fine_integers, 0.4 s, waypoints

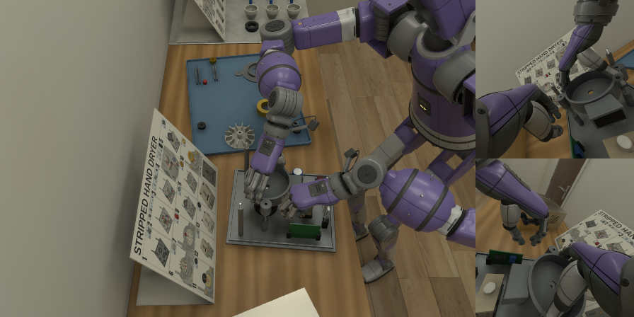R 554 11 123, -2 8 -100, 87 50 2, 96, tips 15 -18 119, 21 114 119, 4 115 121, -13 110 120. L 548 121 133, 24 -9 -97, -91 33 -26, 12, tips 15 -33 124, 23 -60 125, 6 -60 126, -10 -40 66. Base. Camera 905 560 1027, -27 -57 -78, -90 44 -1
55402,1118,12258,-15412,-26712,-892,9600,1548,-1826,11930,2134,11376,11936,437,11464,12077,-1266,11002,12045,54801,12053,13301,-17129,24359,-3245,1196,1500,-3326,12434,2346,-6044,12513,632,-6000,12562,-999,-4036,6616,0,0,0

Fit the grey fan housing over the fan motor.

55315,1065,12089,-15412,-26707,-884,9600,1296,304,12435,1876,9927,12384,599,10571,12258,-1192,10379,12243,54795,12052,13306,-17128,24359,-3247,1181,1511,-3294,12443,2344,-6068,12584,629,-5931,12497,-998,-4039,6639,-2,5,-3
